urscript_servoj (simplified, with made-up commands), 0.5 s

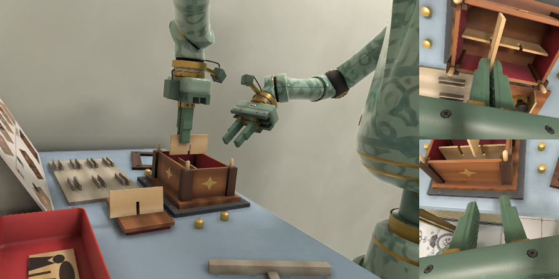R joints 52 27 -80 102 64 -41 6, 416 69 99, 20 76 -62, 97 -25 0, 26. L joints 86 45 -102 101 104 -87 -36, 458 220 115, 1 0 -100, -86 51 -1, 3. Torso joints 376. Base. Camera 100 756 231, 48 -86 -18, -86 -50 9
right: servoj([0.9009, 0.4654, -1.3969, 1.7775, 1.1252, -0.7206, 0.0994])
right: rq_move(195)
left: servoj([1.4931, 0.7791, -1.7774, 1.7679, 1.8162, -1.5139, -0.6294])
left: rq_move(249)
set_torso([0.376])
set_base([0.000, 0.000, 0.0000])

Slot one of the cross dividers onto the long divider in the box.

right: servoj([0.9017, 0.4646, -1.3973, 1.7755, 1.1269, -0.7202, 0.0981])
left: servoj([1.4008, 0.7489, -1.7798, 1.6943, 1.7223, -1.4344, -0.6759])
left: rq_move(254)
